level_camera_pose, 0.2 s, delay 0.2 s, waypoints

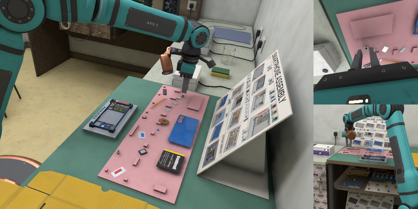R 159 475 852, 0 100 0, -27 0 -96, 22. Camera 523, 5 55 83, 100 -9 0
R540619463500600500473500404022

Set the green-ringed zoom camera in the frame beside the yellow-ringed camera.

R540625463500600500473500404016
